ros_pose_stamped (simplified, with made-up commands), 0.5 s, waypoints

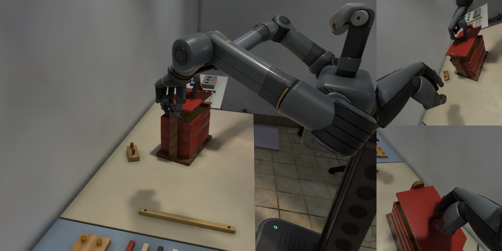R 574 142 250, -1 0 -100, 86 52 -1, 15, tips 17 31 123, 25 64 124, 6 62 124, -14 43 56. L 480 421 305, 0 0 -100, -88 48 0, 19, tips 17 -29 124, 25 -65 125, 6 -65 124, -13 -40 67. Base. Camera 114 1053 636, 40 -79 -46, -89 -46 4
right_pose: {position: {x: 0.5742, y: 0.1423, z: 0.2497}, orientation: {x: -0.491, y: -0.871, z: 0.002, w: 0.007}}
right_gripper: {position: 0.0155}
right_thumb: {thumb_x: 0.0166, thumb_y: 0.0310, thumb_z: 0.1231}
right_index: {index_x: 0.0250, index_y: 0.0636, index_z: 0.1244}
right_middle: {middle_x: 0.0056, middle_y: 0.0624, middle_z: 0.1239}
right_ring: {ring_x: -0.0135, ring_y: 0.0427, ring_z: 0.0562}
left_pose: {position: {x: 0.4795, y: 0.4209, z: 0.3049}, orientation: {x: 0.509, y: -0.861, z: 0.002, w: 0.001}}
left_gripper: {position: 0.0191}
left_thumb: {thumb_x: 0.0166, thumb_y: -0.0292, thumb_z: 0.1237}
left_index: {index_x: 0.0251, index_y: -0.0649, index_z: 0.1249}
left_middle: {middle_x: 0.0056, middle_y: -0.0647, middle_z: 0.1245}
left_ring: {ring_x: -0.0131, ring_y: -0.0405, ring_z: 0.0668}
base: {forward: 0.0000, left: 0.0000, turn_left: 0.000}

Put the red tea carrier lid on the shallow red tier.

right_pose: {position: {x: 0.5733, y: 0.1421, z: 0.2091}, orientation: {x: -0.491, y: -0.871, z: 0.002, w: 0.007}}
right_gripper: {position: 0.0008}
right_thumb: {thumb_x: 0.0183, thumb_y: 0.0465, thumb_z: 0.1181}
right_index: {index_x: 0.0241, index_y: 0.0536, index_z: 0.1214}
right_middle: {middle_x: 0.0056, middle_y: 0.0544, middle_z: 0.1208}
right_ring: {ring_x: -0.0134, ring_y: 0.0423, ring_z: 0.0565}
left_pose: {position: {x: 0.4802, y: 0.4201, z: 0.3048}, orientation: {x: 0.513, y: -0.858, z: 0.001, w: 0.003}}
left_thumb: {thumb_x: 0.0167, thumb_y: -0.0283, thumb_z: 0.1237}
left_index: {index_x: 0.0255, index_y: -0.0649, index_z: 0.1249}
left_middle: {middle_x: 0.0056, middle_y: -0.0640, middle_z: 0.1244}
left_ring: {ring_x: -0.0131, ring_y: -0.0405, ring_z: 0.0670}
base: {forward: 0.0000, left: 0.0000, turn_left: -0.001}
